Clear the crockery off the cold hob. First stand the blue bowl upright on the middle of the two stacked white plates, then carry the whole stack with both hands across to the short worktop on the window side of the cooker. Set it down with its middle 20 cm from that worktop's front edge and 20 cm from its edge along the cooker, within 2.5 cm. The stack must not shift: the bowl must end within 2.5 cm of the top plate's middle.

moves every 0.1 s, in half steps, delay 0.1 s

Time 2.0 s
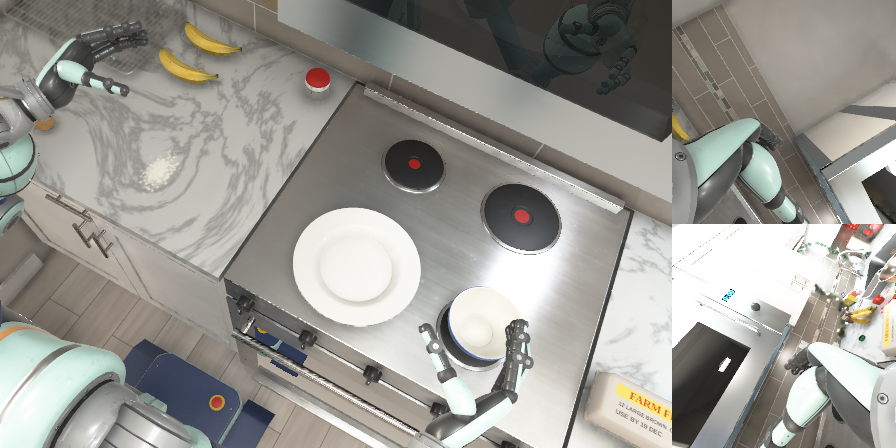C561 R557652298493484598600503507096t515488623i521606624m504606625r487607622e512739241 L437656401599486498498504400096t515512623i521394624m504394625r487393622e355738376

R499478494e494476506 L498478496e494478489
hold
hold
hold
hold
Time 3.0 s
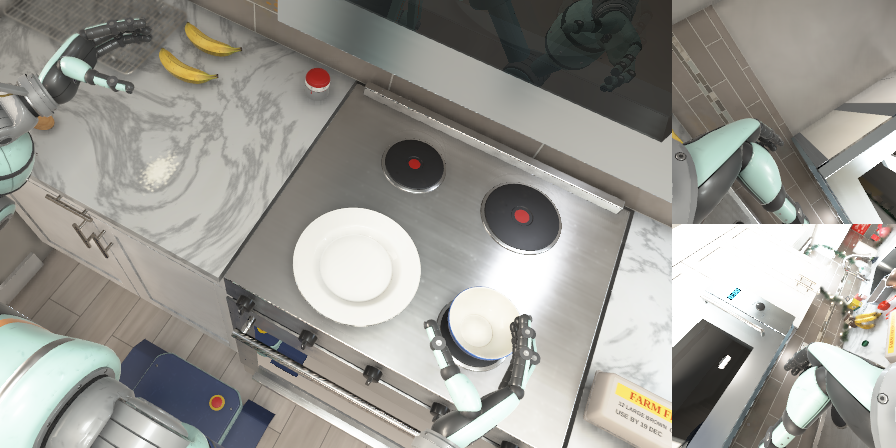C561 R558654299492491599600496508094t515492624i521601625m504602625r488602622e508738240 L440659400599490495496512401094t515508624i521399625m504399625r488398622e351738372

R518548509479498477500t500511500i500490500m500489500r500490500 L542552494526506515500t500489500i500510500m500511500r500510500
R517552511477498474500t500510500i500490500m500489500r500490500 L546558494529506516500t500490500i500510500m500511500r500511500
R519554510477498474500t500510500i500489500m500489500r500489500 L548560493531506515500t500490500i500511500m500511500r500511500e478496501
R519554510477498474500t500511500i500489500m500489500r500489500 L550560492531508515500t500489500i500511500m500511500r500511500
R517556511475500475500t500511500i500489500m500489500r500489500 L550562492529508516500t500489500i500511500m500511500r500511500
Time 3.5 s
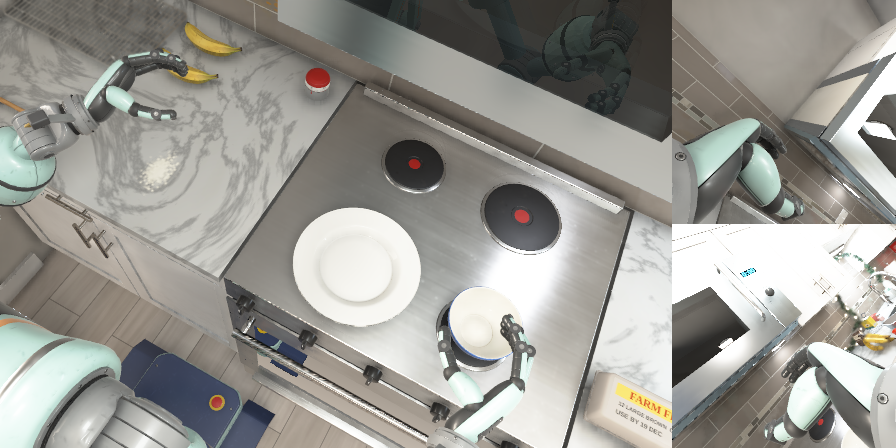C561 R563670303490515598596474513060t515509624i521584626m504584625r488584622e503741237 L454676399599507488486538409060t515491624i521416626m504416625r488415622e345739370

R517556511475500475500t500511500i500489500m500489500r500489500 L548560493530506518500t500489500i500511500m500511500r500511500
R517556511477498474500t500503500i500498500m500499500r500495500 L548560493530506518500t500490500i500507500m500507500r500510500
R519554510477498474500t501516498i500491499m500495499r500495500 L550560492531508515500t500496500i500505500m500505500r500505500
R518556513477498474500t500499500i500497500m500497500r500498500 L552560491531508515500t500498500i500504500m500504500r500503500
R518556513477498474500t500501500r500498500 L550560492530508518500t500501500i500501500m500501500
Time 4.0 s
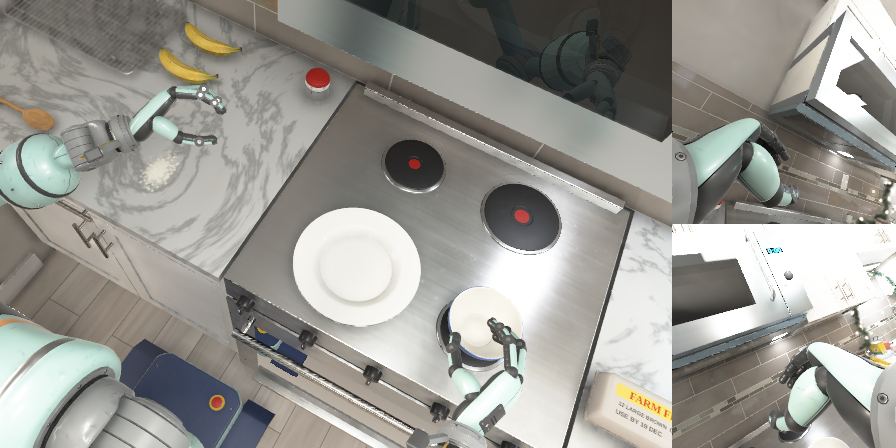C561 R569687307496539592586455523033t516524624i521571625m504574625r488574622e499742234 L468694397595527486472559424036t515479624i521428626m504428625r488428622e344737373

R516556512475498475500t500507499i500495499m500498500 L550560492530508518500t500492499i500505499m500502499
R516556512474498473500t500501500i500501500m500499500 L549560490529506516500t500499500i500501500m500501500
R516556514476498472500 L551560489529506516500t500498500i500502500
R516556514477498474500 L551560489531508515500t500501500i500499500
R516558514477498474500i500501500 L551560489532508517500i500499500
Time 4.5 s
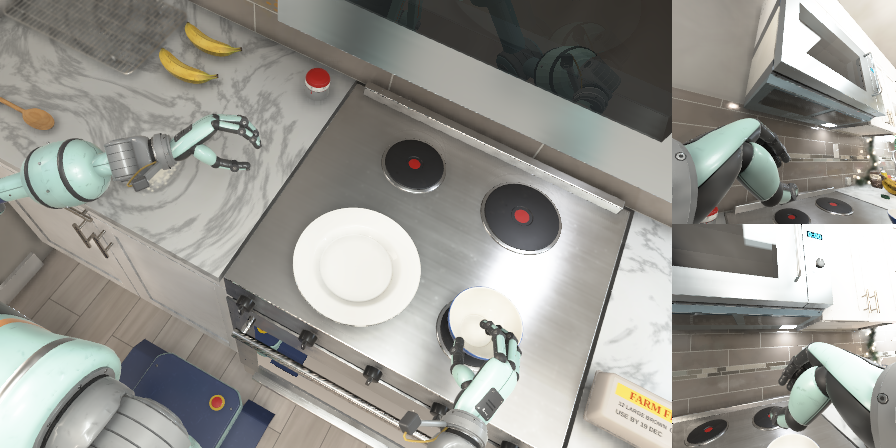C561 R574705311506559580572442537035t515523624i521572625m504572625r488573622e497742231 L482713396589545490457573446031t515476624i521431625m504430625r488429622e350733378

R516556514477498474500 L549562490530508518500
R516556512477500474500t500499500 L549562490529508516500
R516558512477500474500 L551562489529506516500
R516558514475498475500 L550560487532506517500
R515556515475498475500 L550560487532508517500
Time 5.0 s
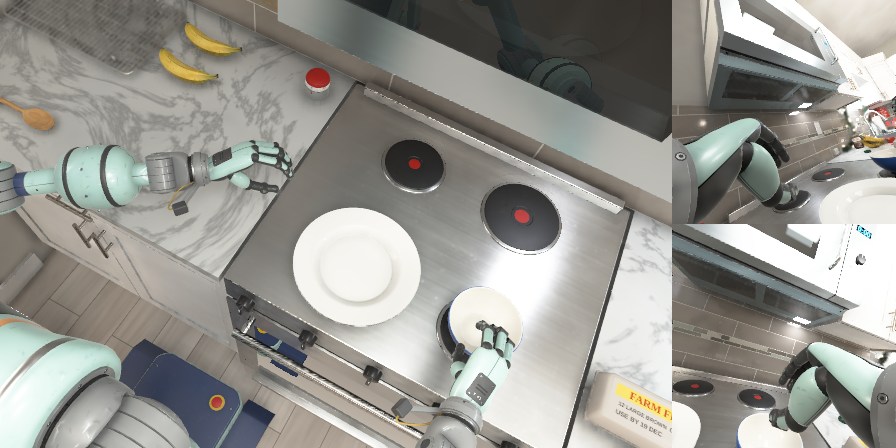C561 R580722315522573565556436553036t515521624i521572625m504572625r488573622e496742230 L495732394580560500442577472032t515476624i521430625m504430625r488429622e362728381

R513552511479498477500 L544554490526506515500
R510546510483498480500 L537546489523506513500
R508534507486500482500 L527536490516504509500
R506524503491500487500 L519526492513502507500
R501512502 L510512493
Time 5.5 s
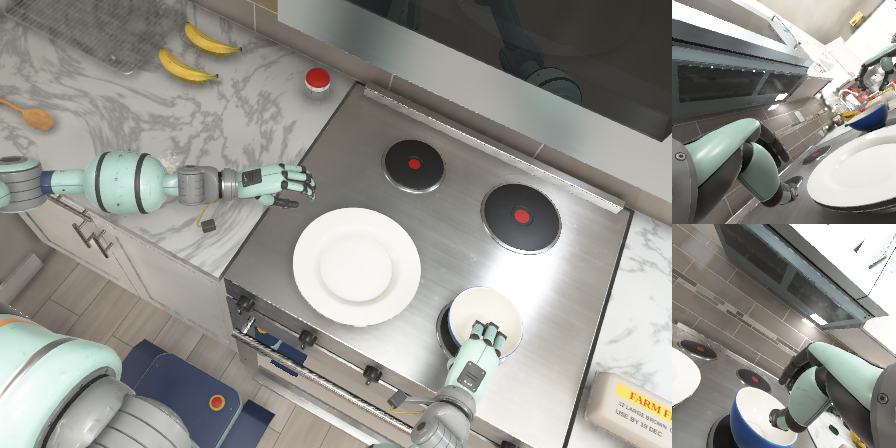C561 R584734318535577553543436564036t515521624i521572625m504572625r488573622e496742229 L505744393573568509433574491032t515476624i521430625m504430625r488429622e372726382

R499502498
R498498496500500500500
L498498496
hold
hold
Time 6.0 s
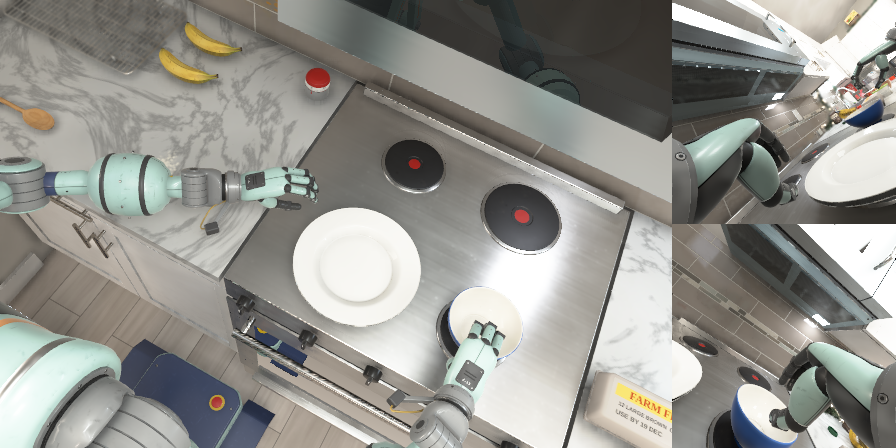C561 R584734318536577553543436564036t515521624i521572625m504572625r488573622e496742229 L505745393573568509433573491032t515476624i521430625m504430625r488429622e372726381

L497498495
R497498495 L496496493
hold
hold
hold
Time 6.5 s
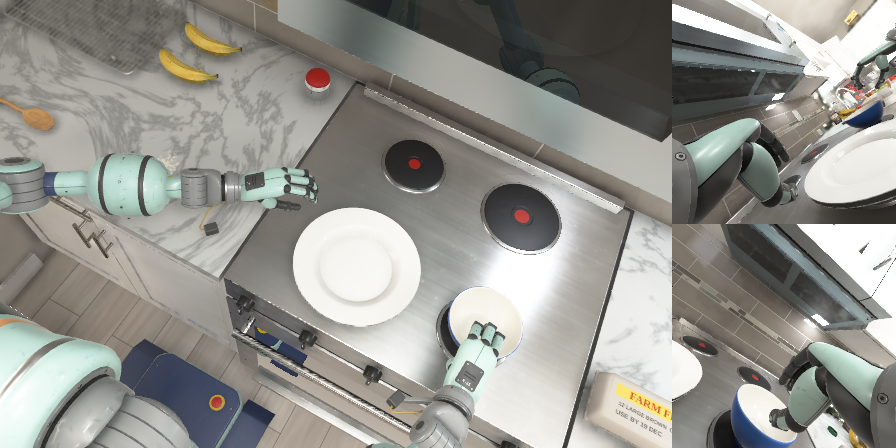C561 R584734318536577553543436564036t515521624i521572625m504572625r488573622e496742229 L505745392573568509433573491032t515476624i521430625m504430625r488429622e372726381

R502516499
R505534502
R508546502e504510529
R509554504t500501500i500498500m500498500r500498500
R508558507t500504500i500495500m500495500r500495500
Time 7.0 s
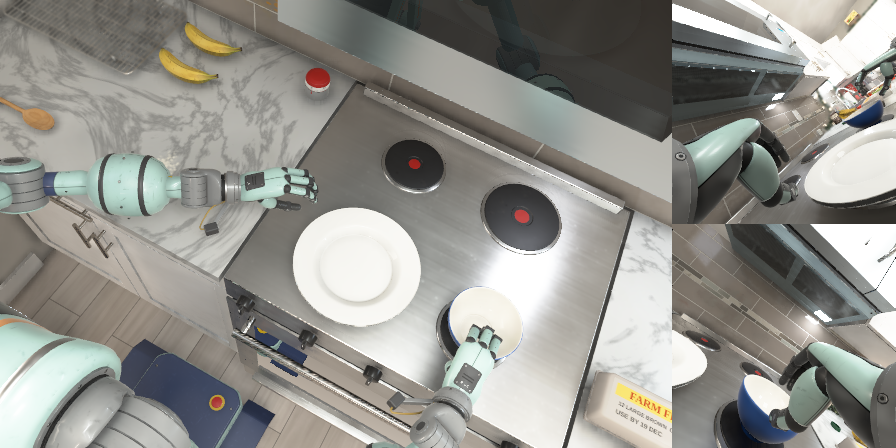C561 R585744319536577553543436564036t515521624i521572625m504572625r488573622e494744231 L505745392573568509433573491032t515476624i521430625m504430625r488429622e372726381

R509558504r500495500
R508550502t500504500i500496500m500496500r500496500
R505536502t500501500i500499500m500499500
R500518500t501510498i500494499m500497499
R499504498t500501500i500499500m500499500
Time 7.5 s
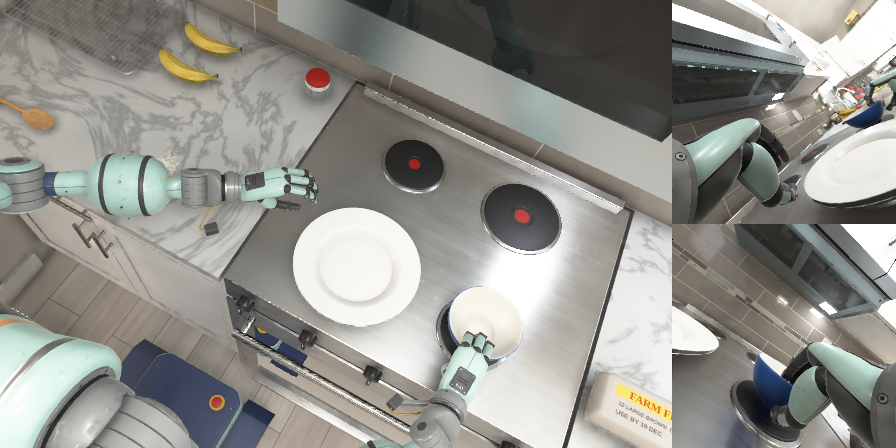C561 R587756320536577553543436564024t515527624i521566625m504566625r488567622e493745233 L505745392573568509433573491032t515476624i521430625m504430625r488429622e372726381

Rt500504499i500497499m500498499
Rt500510497i500494498m500496499r500494500
Rt499500501i500498501m500498501r500497500
Rt499499502i500499501m500497501r500495500
Rt500498502i500499501m500497501r500495500
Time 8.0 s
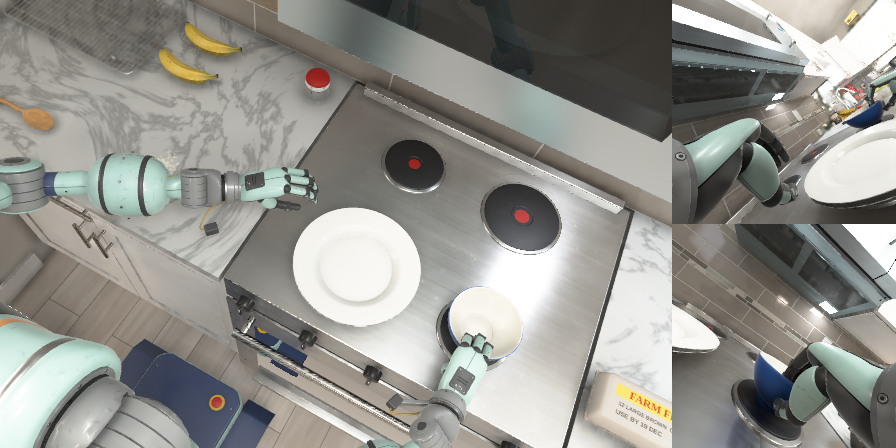C561 R588756320536577553543436564015t515532624i521562625m504563625r488563622e493745233 L505745392573568509433573491032t515476624i521430625m504430625r488429622e372726381

Rt500503501i500495500m500495500r500495500
Rt500505500m500495500r500494500
Rt500505500i500495500m500495500r500495500
Rt500505500i500495500m500495500r500494500
Rt500500499i500495500m500495500r500499499
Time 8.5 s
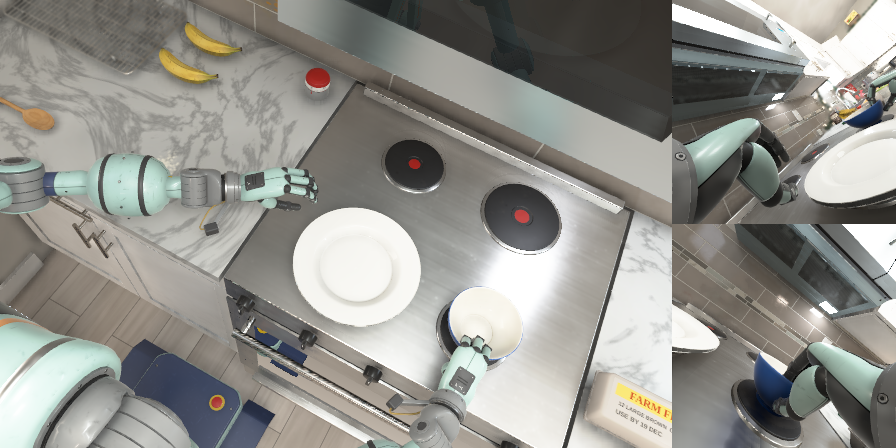C561 R587756320536577553543436564005t515535625i521555626m504555626r487556622e493745233 L505745392573568509433573491032t515476624i521430625m504430625r488429622e372726381

R498500496t500504499m500499500r500498499
Rt502520493i499491496m500496498r501496498
Rt504533484i499484491m500493495r501495498
R498498496t504530486i499485492
R496488497t503529487i497484493
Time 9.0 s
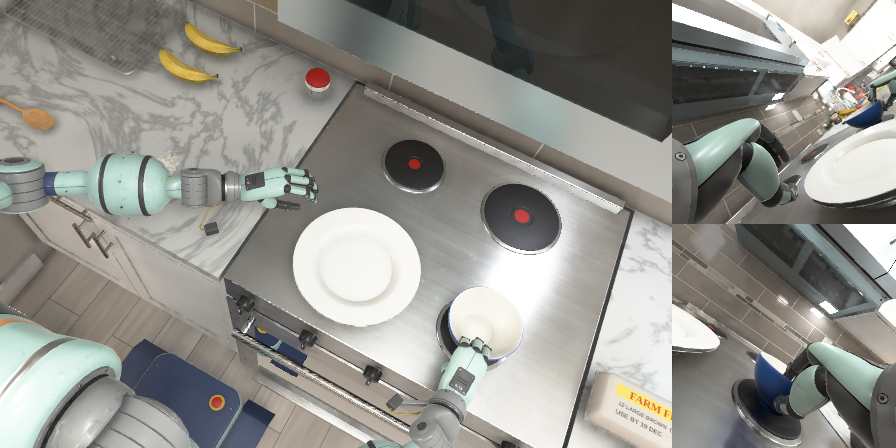C561 R587756320535577552543437564000t517539624i525553625m504552624r488556622e493745233 L505745392573568509433573491032t515476624i521430625m504430625r488429622e372726381

R496478497t501528487r500494498
R495466498t502531485i498480491m501492496r500494497
R494458501t503533482i503477488m501491495
R493456499t503537479i502474487r500497499
R493456499t501537479i499476487
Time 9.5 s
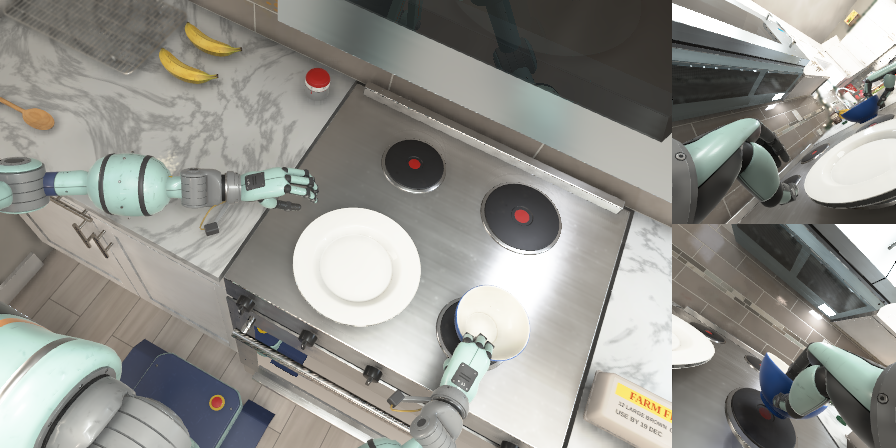C561 R586748321535578552543437565000t518540624i520554625m503550623r487552620e494744232 L505745392573568509433573491032t515476624i521430625m504430625r488429622e372726381

R493464499
R495476498m502492496r501495498
R496486497
hold
Rt499537479r501494497
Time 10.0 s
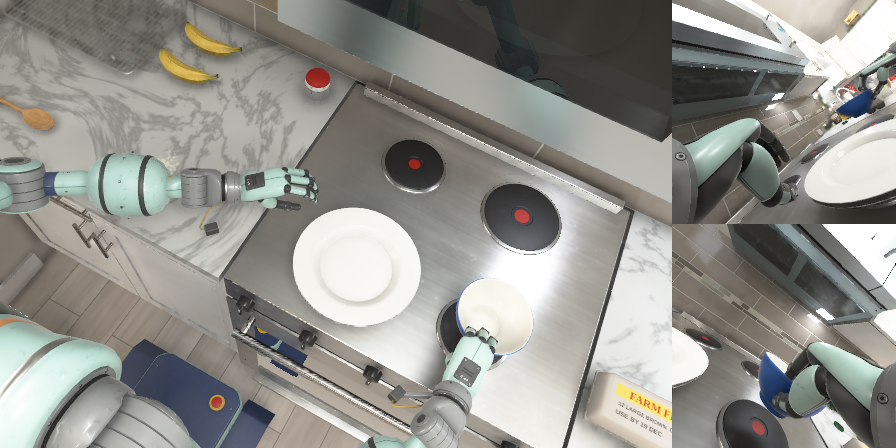C561 R586743321535578552543437564000t518540624i521553625m504550624r487552621e495743232 L505745392573568509433573491032t515476624i521430625m504430625r488429622e372726381

hold
R495496498
R482496505502496499500
R465496512501492497500
R444496523501488497500t498537479m500493496
R425496533501482497500e491512516
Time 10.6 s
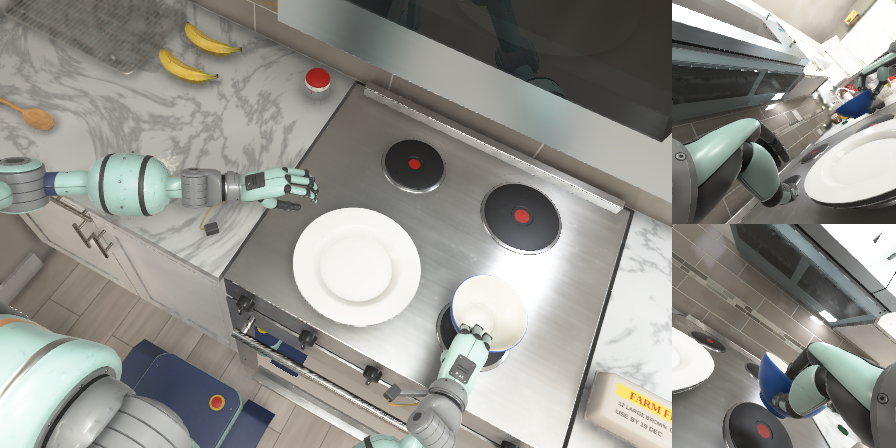C561 R581743324534577554540437566000t518540624i521553625m504550624r487551621e493744231 L505745392573568509433573491032t515476624i521430625m504430625r488429622e372726381

R412496540499480498500
R407496542499478498500t497536479r501494497
R404496544501476497500
R404496544502478499500
R405496543500478500500e497512529
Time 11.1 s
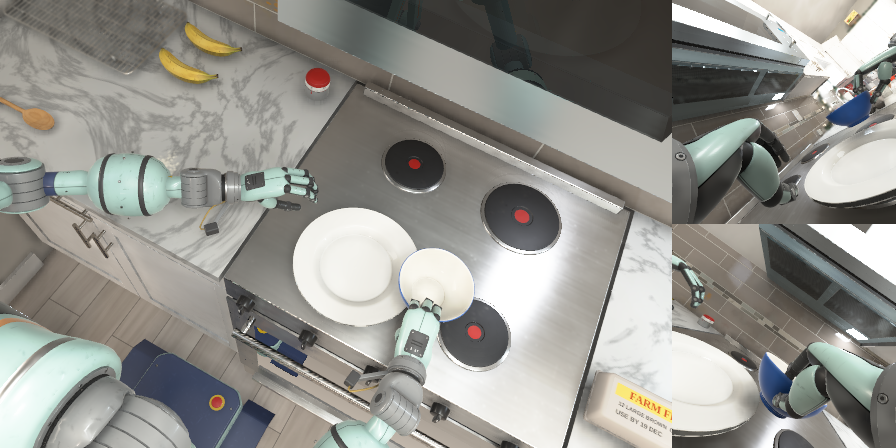C561 R556743337523578558525437574000t518540624i521553625m503550624r487551621e488747230 L505745392573568509433573491032t515476624i521430625m504430625r488429622e372726381

R407496542499478498500t496536479r501493497
R416500538501480497500
R431506532502484499500
R452512521502488499500t495536480r502492496
R470516511502492499500
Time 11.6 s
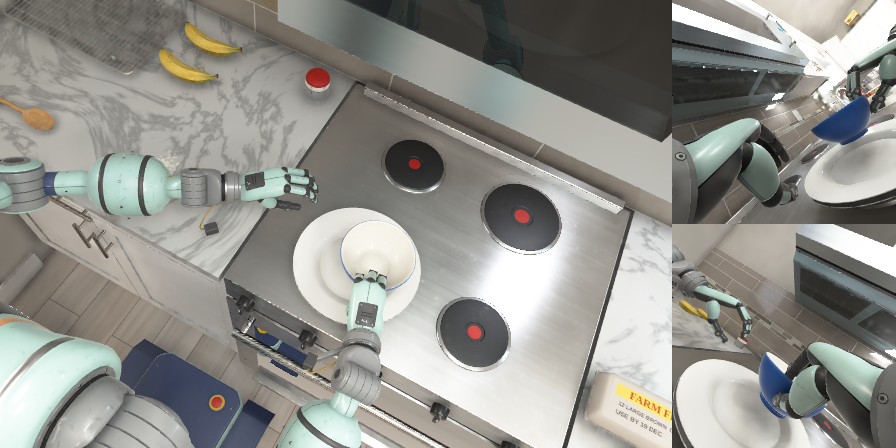C561 R533744348513579560511438578000t518540624i521553625m503550624r487552621e485749233 L505745392573568509433573491032t515476624i521430625m504430625r488429622e372726381

R481524503
R489528501501498502500
R495528498e502508521
R498524496t496528486i498482491m501495497r501494497e501508520
R500514496t497510496i499494497m501498499r500498499e506504520
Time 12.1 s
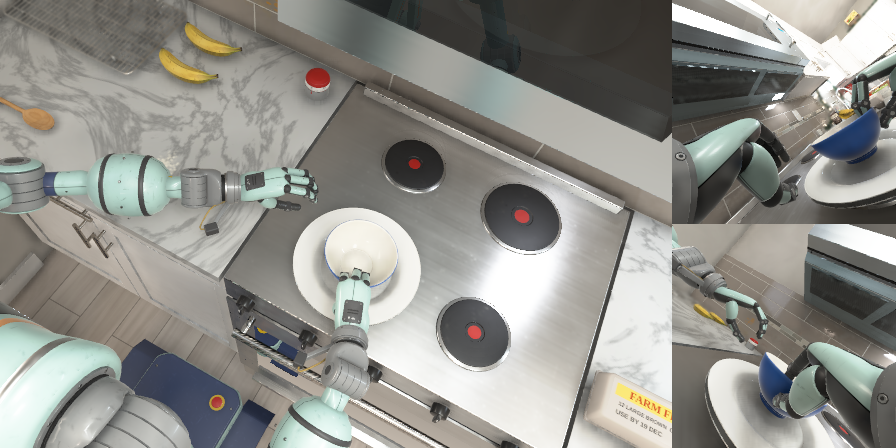C561 R530752350511579560509439578000t518540624i521553625m503550624r488551621e482750232 L505745392573568509433573491032t515476624i521430625m504430625r488429622e372726381

Rt499500500i499500500m500501500r500501500
R498498496t499500500i499501500
Rt499500500i500501500m499501500
Rt500500499i500501500r500500499
Rt500499499i500503500m500503500r500503500
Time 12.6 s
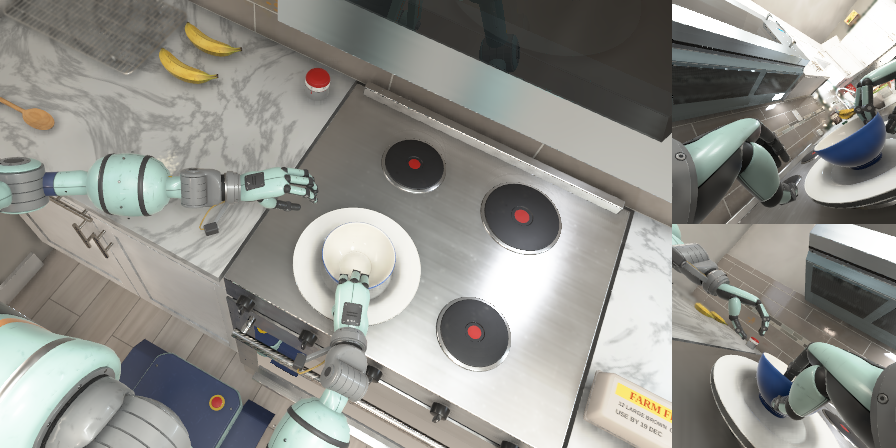C561 R530753350511579561509438578003t518536624i521555625m503552624r488554621e482750232 L505745392573568509433573491032t515476624i521430625m504430625r488429622e372726381

Rt499495499i500507500m500508500r500506500
Rt498490500i500510500m500510500r500511500
Rm501511501r500510500
Rt498496500
Rt499499500i500502500
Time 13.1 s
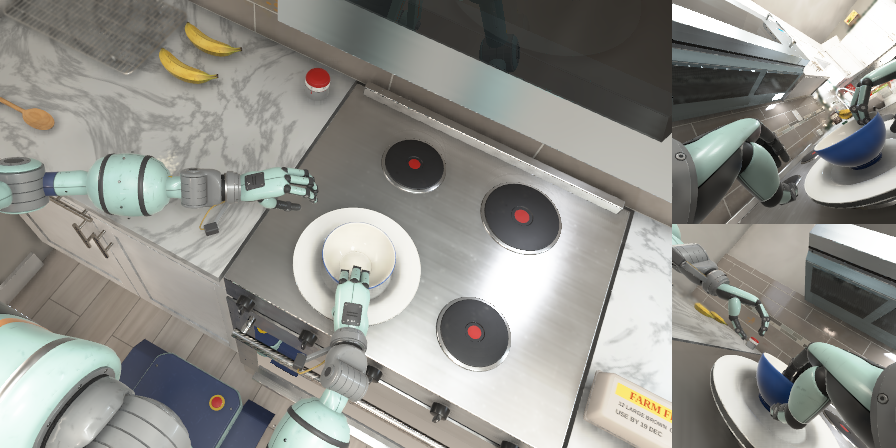C561 R530753350511578561509438578023t516527624i521565625m504565625r488566621e482750232 L505745392573568509433573491032t515476624i521430625m504430625r488429622e372726381

hold
Rr499501500
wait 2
R499486489500498500500t500497500i500504500m500504500r500504500
R497474481502496499500
R499462473504496500500
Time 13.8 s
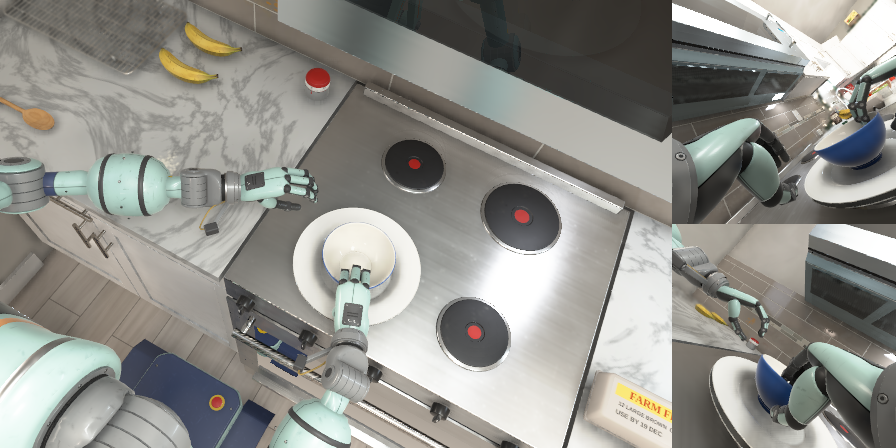C561 R530750348510578561508438578030t515525624i521569625m504569625r487570621e483748230 L505745392573568509433573491032t515476624i521430625m504430625r488429622e372726381

R505458468505494502500
R531470470505492502500e542484503
R559490475507490501500e551486516
R581502482510490502500e555488532
R590510486508490502500e556494550
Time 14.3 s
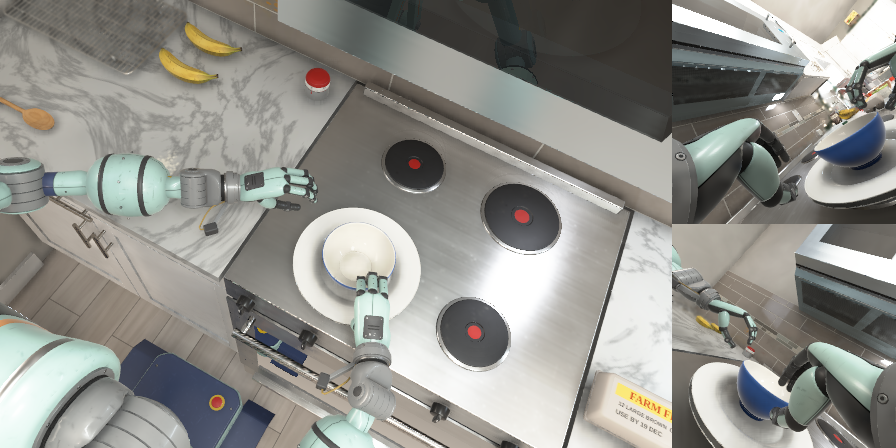C561 R541745342504574567503433574031t515524624i521570625m504570625r487571621e491744228 L505745392573568509433573491032t515476624i521430625m504430625r488429622e372726381

R591512488507490501500e555494561
R589512489509490500500
R580510489507492501500
R569510489505494502500
R550508492504494500500
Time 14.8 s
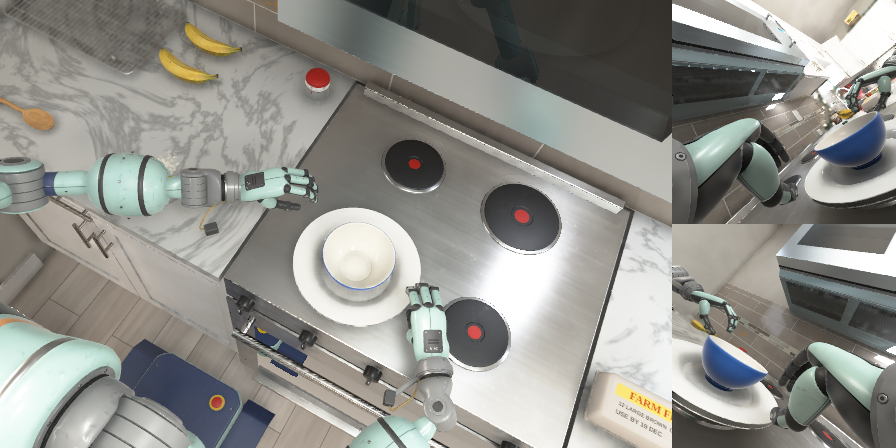C561 R565748339497569572497428569031t515524624i521570625m504570625r487571621e503742240 L505745392573568509433573491032t515476624i521430625m504430625r488429622e372726381

R533504494
R514500497500500500500
R501498497
hold
hold
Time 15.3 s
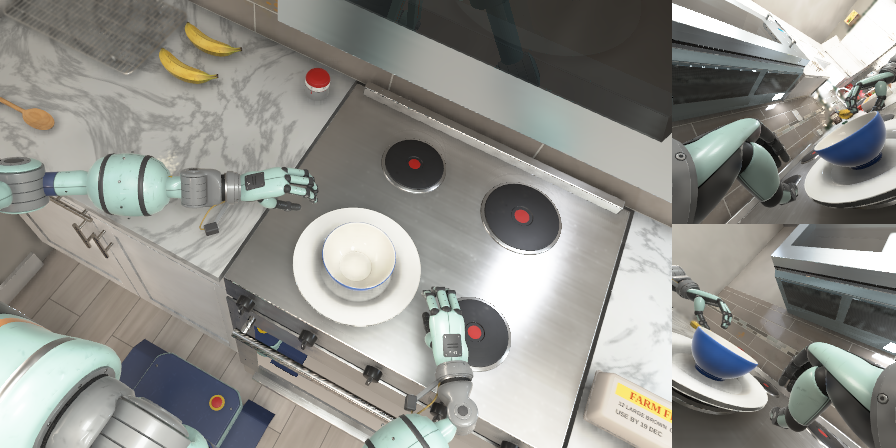C561 R569748339496568573496427568031t515524624i521570625m504570625r487571621e506740243 L505745392573568509433573491032t515476624i521430625m504430625r488429622e372726381

R497510504 L503514496
R496524514 L508530498
R496536522 L513546500
R494540528 L516554501
R490534528 L520548496
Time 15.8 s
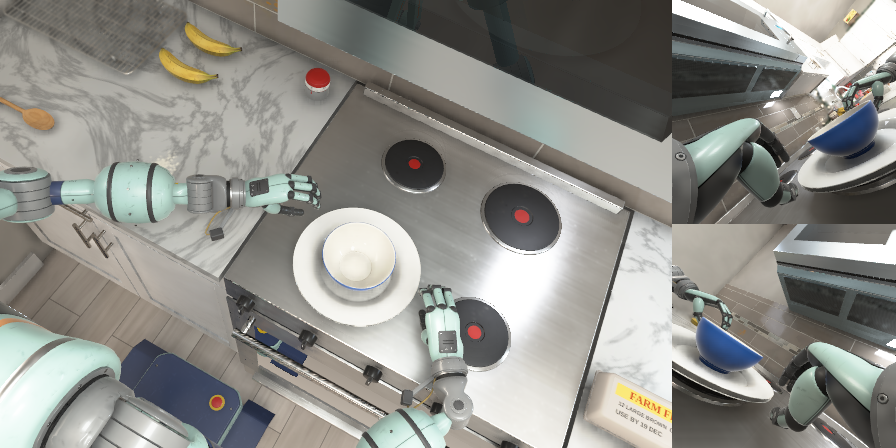C561 R569756343496568573496427568031t515524624i521570625m504570625r487571621e505742248 L508754393573568509433573491032t515476624i521430625m504430625r488429622e376730376

R487522527 L524538494
R486512525 L528522492
R485504526t500501500i500499500m500499500r500499500 L530510489501500502500t500499500i500502500m500502500r500502500
R486502525t500504500i500496500m500496500r500496500 L527504488t500496500i500505500m500505500r500505500
R489500522 L524502490m500505500r500505500
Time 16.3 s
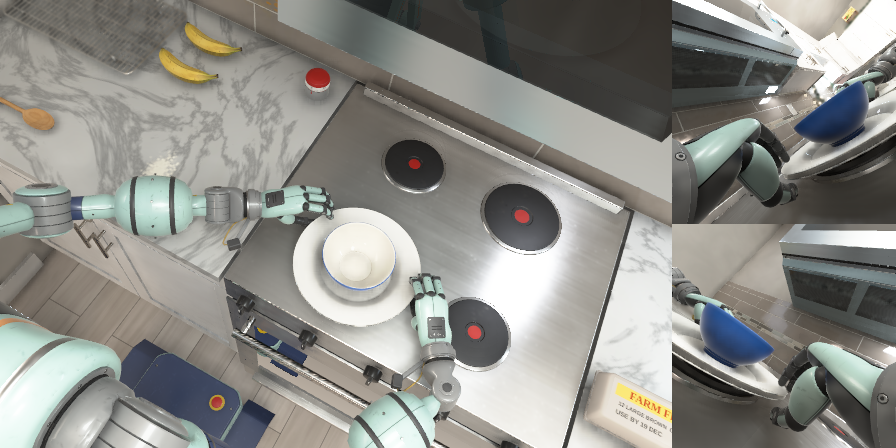C561 R566760351496568573496427568029t515525624i521569625m504569625r487570621e504744253 L516761391573568509432573491028t515475624i521432625m504432625r488431622e386731371

R490500512i500496500m500496500r500496500 L514500493t500496500i500505500m500505500r500505500
Rt500503500i500496500m500495500r500496500 Lt500501500i500505500m500505500r500505500
Rt500500501i500496500m500501500r500496500 Li500505500m500505500r500505500
Rt500498500i500496500m500501500r500496500 Li500505500m500505500r500505500
Rt500498500i500496500r500496500 Li500505500m500500499r500505500
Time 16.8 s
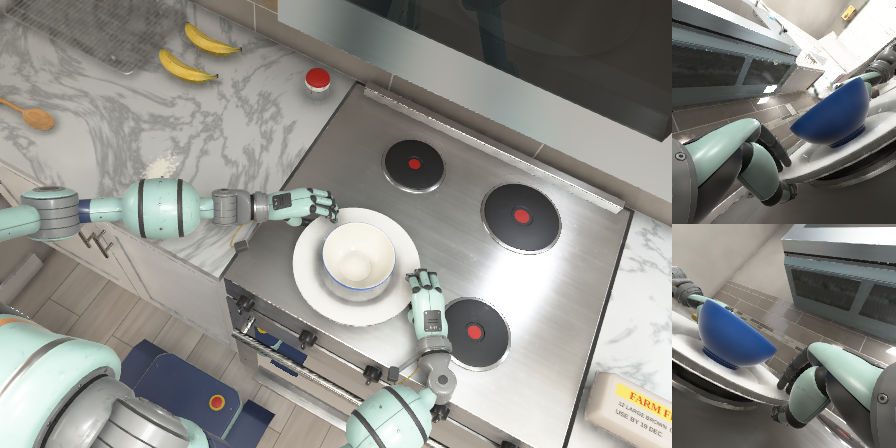C561 R565760353496568573496427568023t515527624i521563625m504567625r487563621e504744254 L518761391573568509432573491022t515476624i521440625m504438626r488439622e388731370

Ri500495500r500496500 Li500505500m500499499r500505500
Rt500503500i500499500m500499500 Li500506500r500505500
R498496496t501508499i500498499m500498499 L497496495t500498500i500501499m500501500
R498492496i500497498 L497492495t501493499i500503498m500502500
R499484498t501508498i499495498m500497499r500499500 L498484496t501488498i500504498m500503500
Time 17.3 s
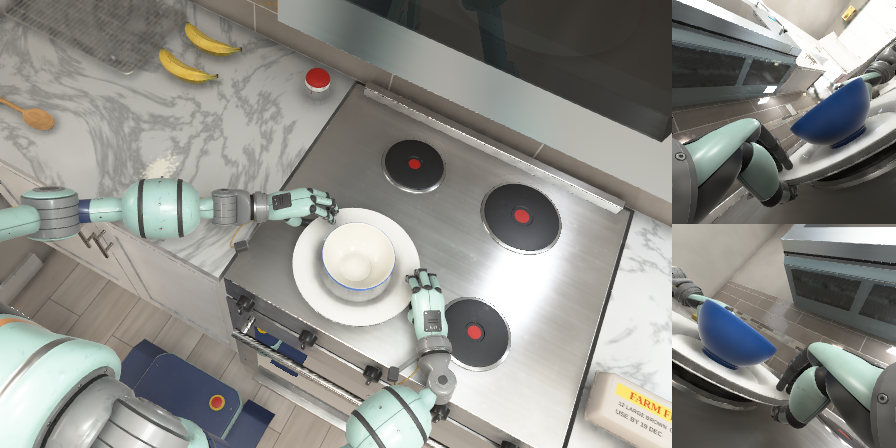C561 R565760353496569573496427568019t514528624i521560625m504565625r487559621e504744254 L518761391572568509432573491020t514476624i521444625m504439625r488445622e388731370

R499474498t501508498 L498474496t502486497i500505498m500503499
R496468497t502510498i500497500m500498500 L496468493t502487497
R494464497t503512498i500498500 L497464490
R494464497m500499500 L497464490
R495468496 L499466489m500501500
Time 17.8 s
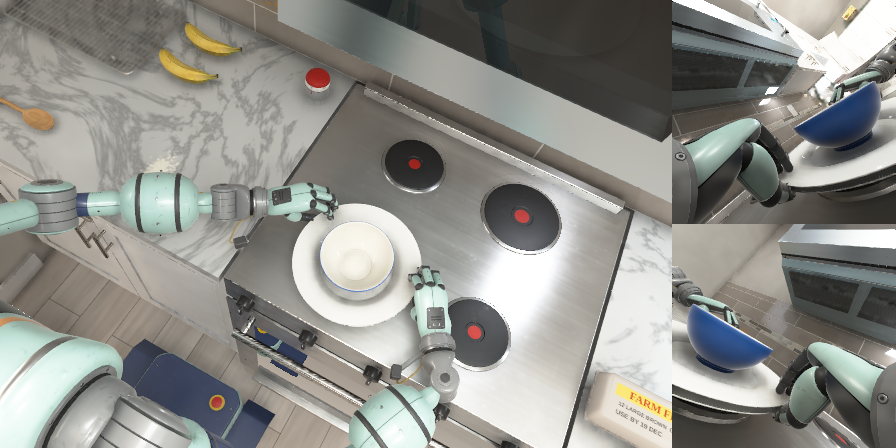C561 R565754353496568573496427568017t512527624i521555624m504563624r487558621e505743252 L518755392573568510432573491016t512476624i521448623m504440624r488445622e386729373

R496474497t504513497 L500472491t504487497
R495482498
L498486492t505487497
Lt505487498
hold
hold
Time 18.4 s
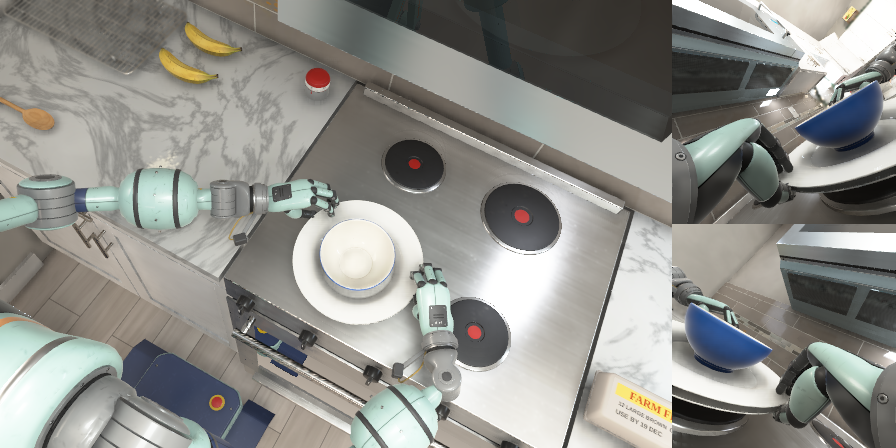C561 R565752353496568573496427568017t512527624i521555624m504564624r487558621e505743252 L518753392573568510432573492017t512476624i521448623m504440624r488445622e386728374

hold
Lm500500501
hold
hold
hold
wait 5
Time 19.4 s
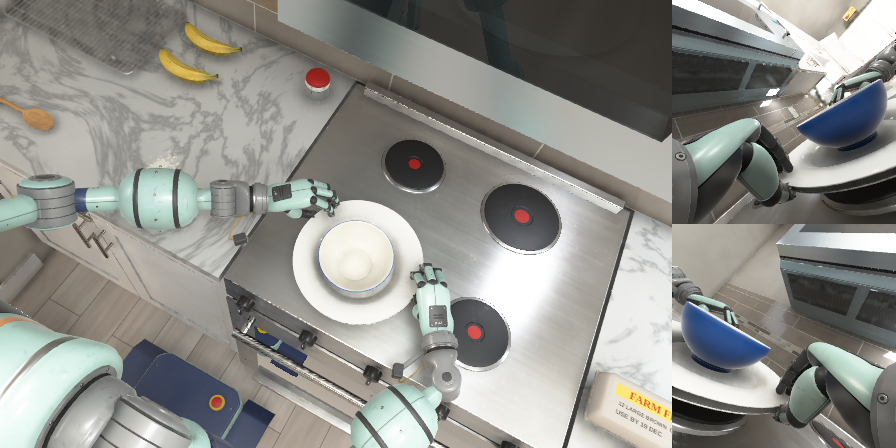C561 R565752353496568573496427568017t512527624i521555624m504564624r487558621e505743252 L518753392573568510432573492017t512476624i521448623m504439625r488445622e386728374

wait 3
Lt506486497m500501499
hold
hold
R486490503497500504500e516492514 L491488496496500502500
R474492511494500506500 L480490504494500506500
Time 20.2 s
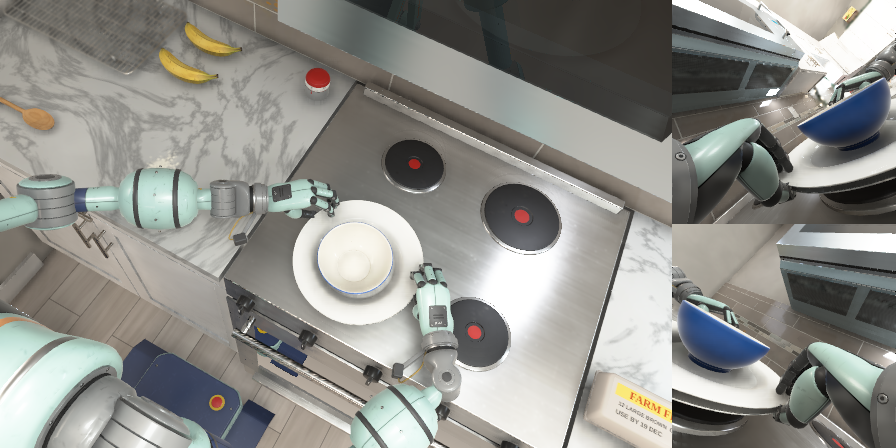C561 R565752353496568573496427568017t512527624i521555624m504564624r487558621e505743252 L518753392573568509432573491017t513476624i521448623m504439624r488445622e385728375

R462492518492500506500 L468490512493502508500
R452492525492500506500t505514497 L458488520492502506500
R438492533493500508500 L445490529492500506500
R426492539493502508500 L434490537490502507500
R416492547494502506500 L425490542494502506500
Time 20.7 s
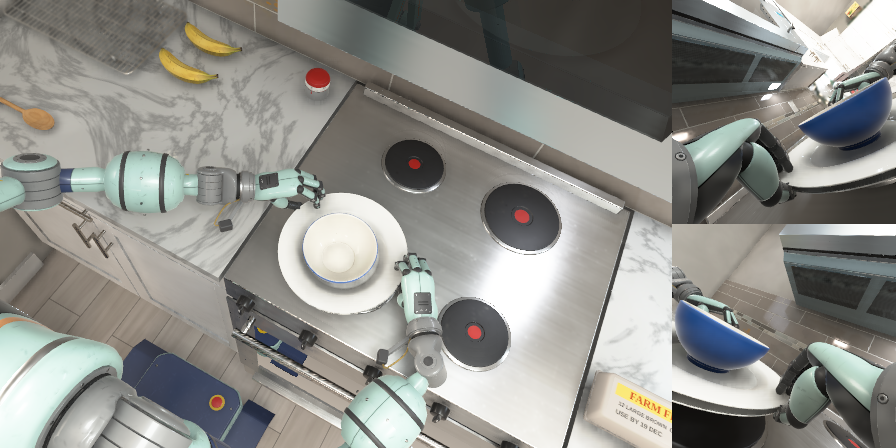C561 R554753361492572569501431573018t512527624i521555624m504564624r487558621e503745250 L507754399568573505428568488017t513476624i521448623m504439624r488445622e374720385

R411492550 L420490545
R408490549 L418492546
R408488549500502500500t506514497 L419488548498502501500
R409488551m500499500 L418490546
R409490551 L418490546498502501500
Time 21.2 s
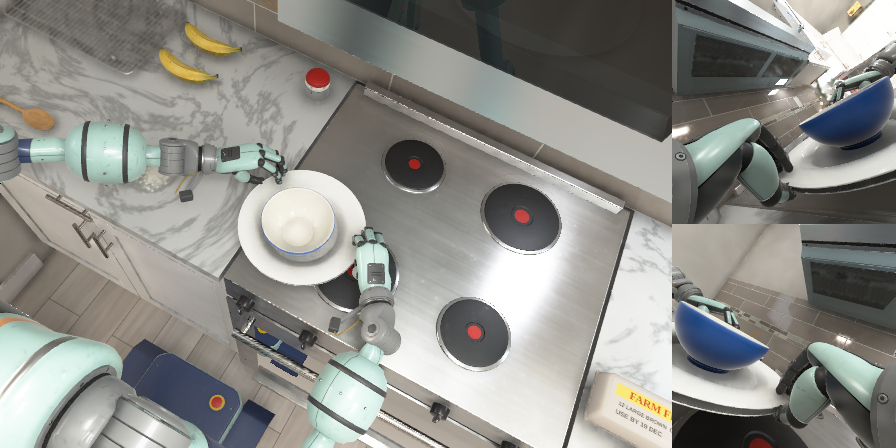C561 R532754375492574567503433574018t512527624i521555624m504564624r487558621e496749253 L485754414567574503427567487017t513476624i521448623m504439624r488445622e356712392

R409490551501502502500 L418490546e465464516
R409488551 L419490548e470470511
R409486551 L417490549499502503500e474468511
R408488549 L417490549e479468511
R409488551500502500500 L419490548498502501500
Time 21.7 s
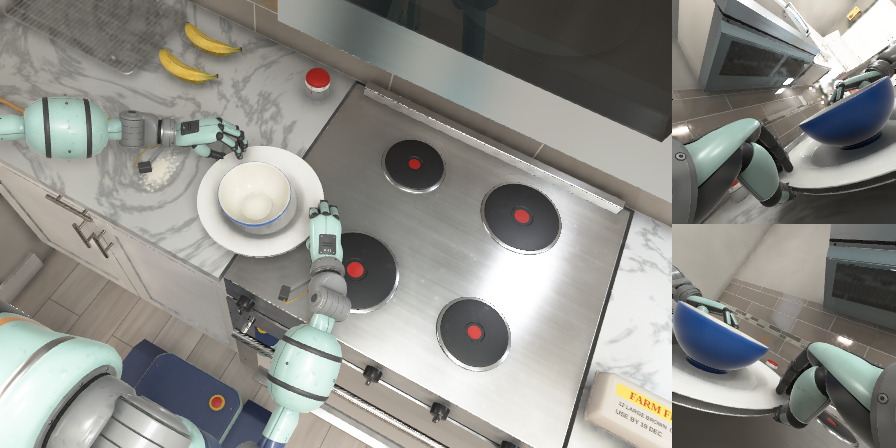C561 R509754389493573568504432574018t512527624i521555624m504564624r487558621e483755264 L462754429567574502426567489017t513476624i521448623m504439624r488445622e341705394

R409488551e466506563 L419490548
R409488551e489496556 L419490548
R412488547499502503500e492494557 L420490545
R417488544e488494558 L427488541501502502500
R424490540e485494558 L434490537
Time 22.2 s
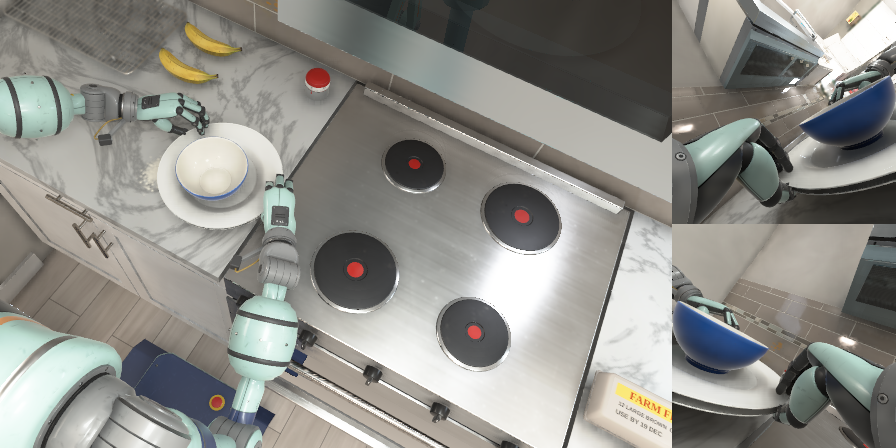C561 R486755403493574567505433574018t512527624i521555624m504564624r487558621e475756274 L440754444567574500427567489017t513476624i521448623m504439624r488445622e332701394

R438492533e490494550 L447496528498500501500t507486497m500501501
R450498524e496492543 L458500520
R463502515e496494536 L472504511
R473506510e494494531 L482506505
R482510505e495496525 L490512498
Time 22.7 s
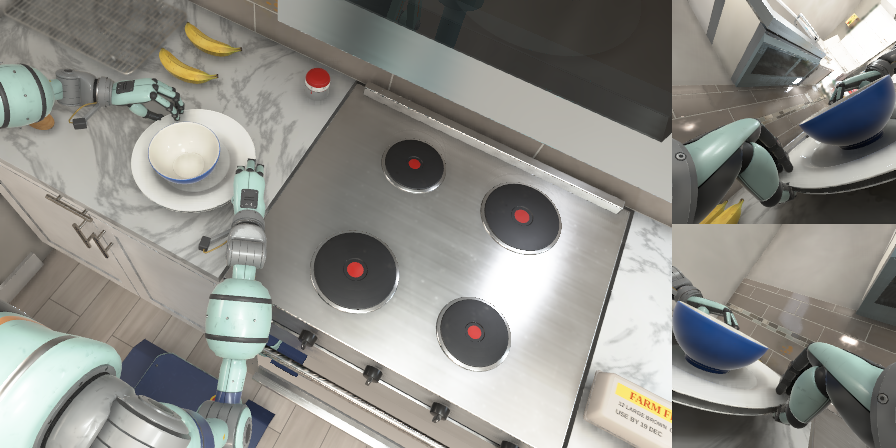C561 R474757411494574567505433574017t513527624i520555624m504564624r487558621e471756280 L428757452567574500427567490017t513476624i521448623m504439625r488445622e332701394

R486514503e501494522 L495514496
R488514499e506494520 L499516494
R492512498t505512497e508494519 L502512490t505487497
R494510497500502500500t502504499m500499500e506494520 L501510488t502495500
Rt500497501i500499500m500499500e507494521 L503508489t500502501i500501500m500501500
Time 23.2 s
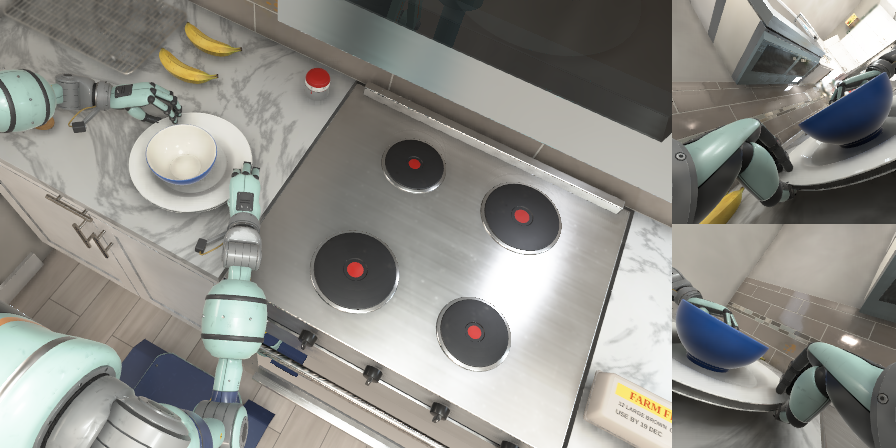C561 R472762412494573568505432573016t513530624i521557624m504565625r487558621e471756279 L426761453568573501427568490016t514474624i521447624m504438625r488445622e334704393

R494506501t500496501i500499500m500499500r500501500 Lt500503500i500501499m500500499r500499500
Ri500500499m500500499 Lt501502500i500500499
Rt501498500i500501500m500501500r500502500 Lt502502500i500499500m500499500r500498500
Rt501497500i500502500m500502500r500503500 Lt502502500i500498500m500498500r500497500
Rt501497500i500502500m500502500 Lt502503500i500498500m500497500r500497500
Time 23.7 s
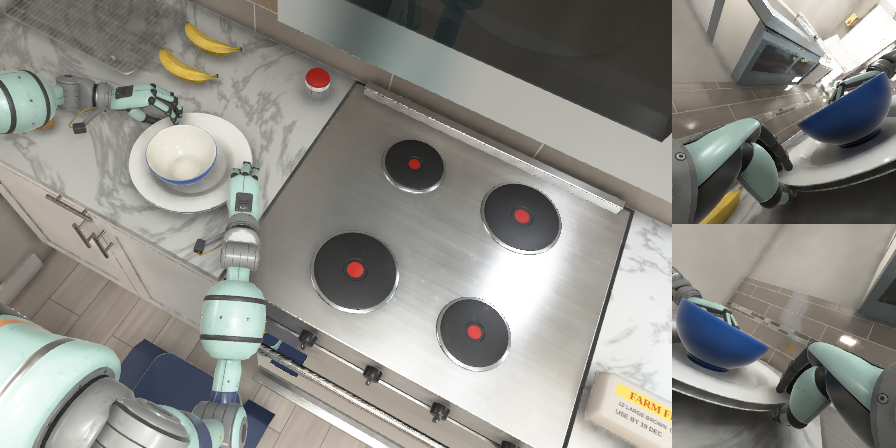C561 R472762412494573568506432573021t512526625i521558624m504566624r487560621e471756279 L427762452567574500427567490022t512478624i521446623m504436625r488444622e334704394

Rt501497500i500502500
Rt500499500 Li500499500
hold
Lm500501500
Lt502503500i500501500
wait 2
R502500483t500498500r500501500 L482500500t501504500i500499500m500499500r500498500
R508496468t500497500i500501500m501501501r500502500 L466498504t501505501i500496501m500496501r500496500
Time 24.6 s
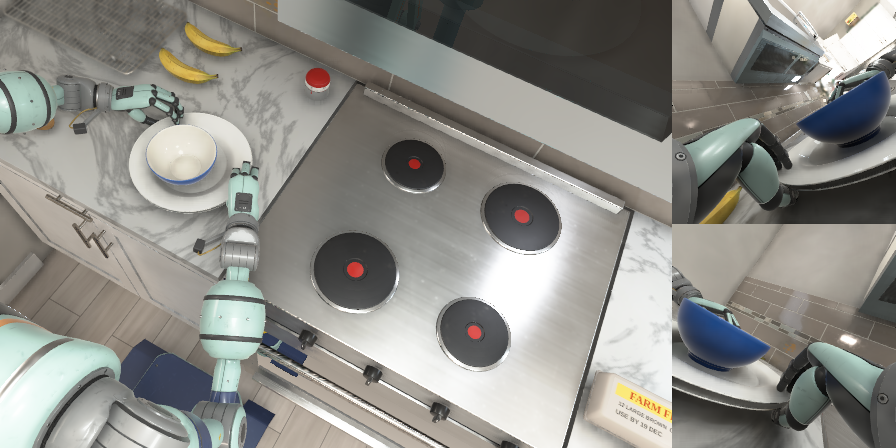C561 R472762412494573568506432573025t512524624i521560624m504568624r487562621e471756278 L427762452567574500426567490026t514480624i521443624m504434625r488441622e334704393

R513492457t502494500i500510500m501506501r500509500 L454492506t501508501i500485502m500492501r500490500
R511484449t502493500i500517500m500509501r500512500 L446484506t501512501i499478501m500489500r500487500
R509464445500498496500t502492500i500518501m500511500r500512500 L445466502504502500500t501515500i499481501m500489500r500483500
R507446444499498494500t501491500i500514501m500511500r500514500 L444446500507502501500t500511500i500487500m500489500r500487500
R504438444500500491500m500508500r500511500 L443434499507500501500t499503500m500493500r500489500
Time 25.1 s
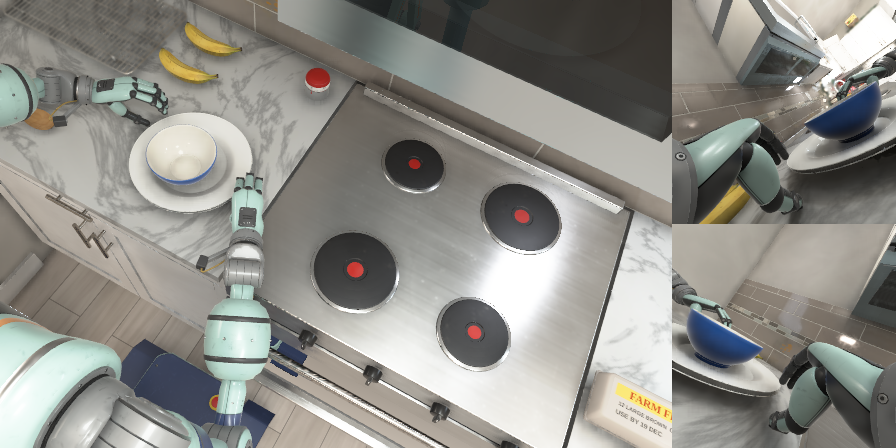C561 R475757399495574567504433574049t514515624i521579625m504579625r487575621e475757267 L414757455567574501426567491058t516494625i521420626m504421625r488424622e324698392

R502436444500500491500i500504500m500504500 L444434498506500499500t499497500
R501448454499500494500 L455448497506500499500t499495500r500496500
R500466470500500496500 L471464497504500500500t500496500
R500484487 L487482498
R500494496 L496494497
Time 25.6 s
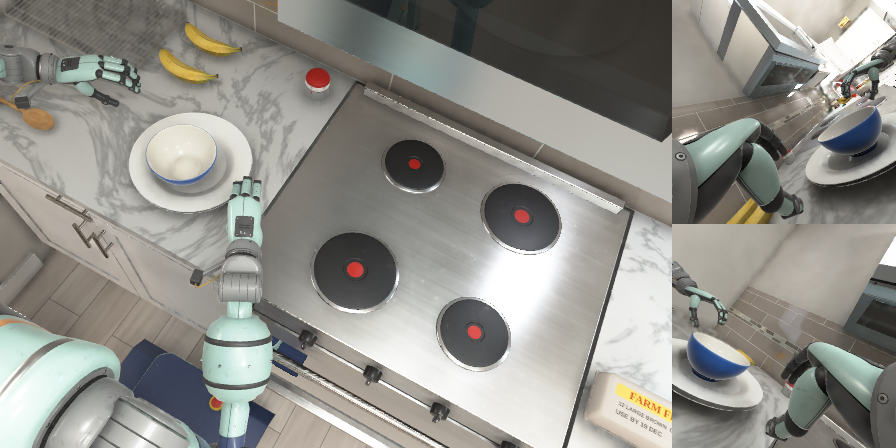C561 R476743388500574567500433574060t515510624i521584625m504585625r487585621e477757261 L402743455567574505426567494061t515492625i521416625m504416625r487415622e313691389

hold
hold
hold
hold
hold
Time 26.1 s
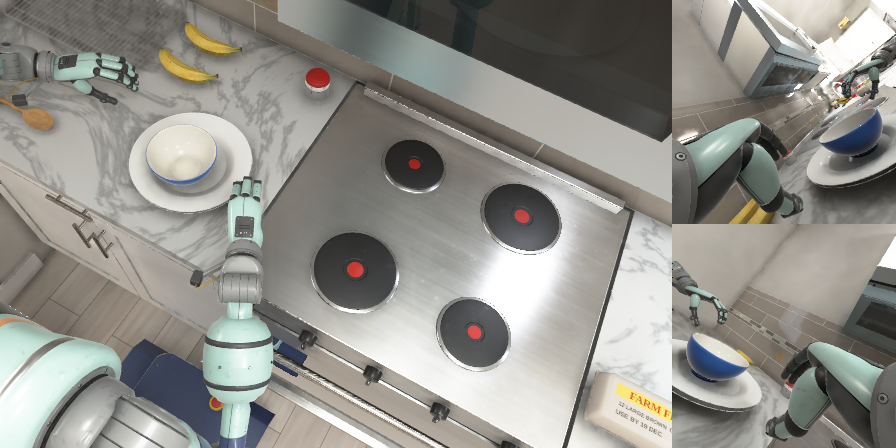C561 R476743388500574567500433574060t515510624i521584625m504585625r487585621e477757261 L402743455567574505426567494060t515491625i521416625m504416625r487415622e313691389

hold
hold
hold
hold
hold
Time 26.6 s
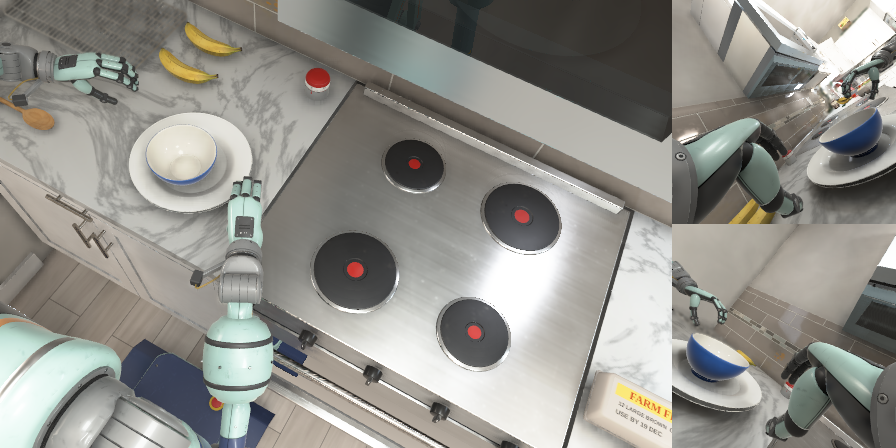C561 R476743388500574567500433574060t515510624i521584625m504585625r487585621e477757261 L402743455567574505426567494060t515491625i521416625m504416625r487415622e313691389

hold
hold
hold
hold
